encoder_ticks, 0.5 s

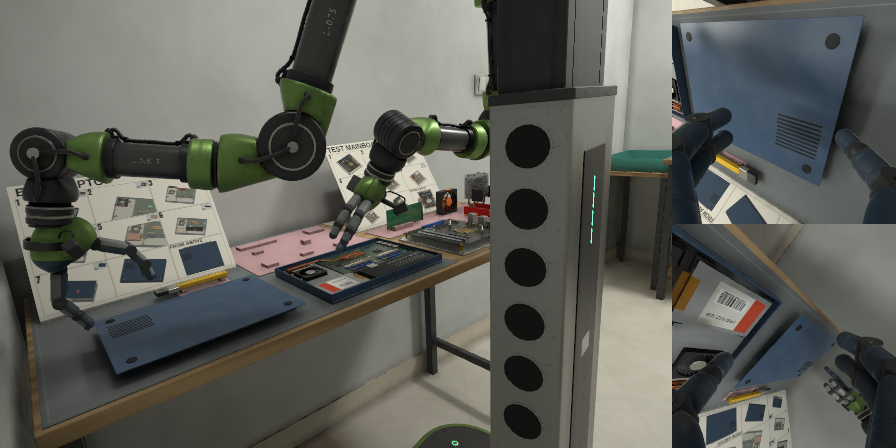R joints -79 -12 112 -28 -86 -37, 214 182 109, 13 68 -72, -62 63 48, 95, tips 0 -57 145, 12 56 146, -12 55 147. L joints 52 15 84 -6 -89 -152, 366 556 98, -9 -47 -88, 15 87 -48, 96, tips 0 57 145, 12 -56 146, -12 -55 146. Torso joints 725. Base. Camera -351 770 343, 68 -69 -24, -73 -68 -9
1154,1907,3317,1731,1073,1627,95,0,-57,145,12,56,146,-12,55,147,2640,2220,3009,1983,1031,313,96,0,57,145,12,-56,146,-12,-55,146,725,0,0,2048

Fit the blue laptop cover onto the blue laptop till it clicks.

1199,1947,3290,1882,1167,2018,96,0,-57,145,12,56,147,-12,56,147,2640,2220,3009,1984,1031,313,96,0,58,145,12,-56,146,-12,-56,146,725,0,0,2048
